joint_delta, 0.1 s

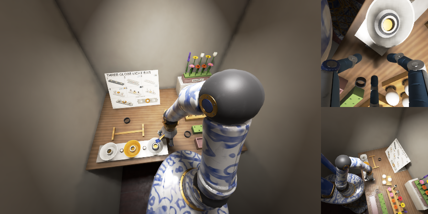R joints -33 16 2 141 -2 23 11, 295 163 99, 0 0 -100, 90 43 0, 62, tips 0 -39 147, 34 19 147, -33 19 147. Torso joints 578. Base. Camera 14 164 777, 61 11 -79, 17 -98 0

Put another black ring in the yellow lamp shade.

R623515500490486495330501t500500500i500500500m500500500 B500500500
